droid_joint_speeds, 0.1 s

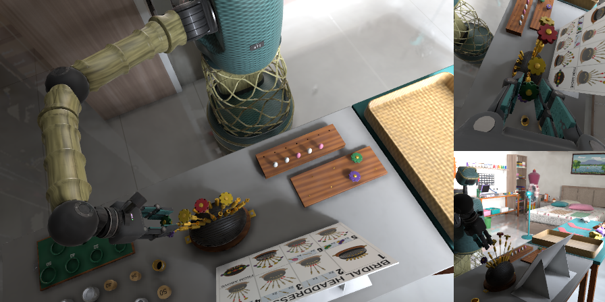R joints 123 58 68 68 -47 -97 -77, 799 -502 267, 0 50 -86, 100 -1 0, 33. Torso joints 431. Base. Camera 1040 -317 1001, -44 4 -90, 35 93 -13

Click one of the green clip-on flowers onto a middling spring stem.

[-0.05, 0.04, -0.01, 0.05, 0.03, 0.09, -0.03, 1.00, -0.002, 0.000, 0.000, 0.00]
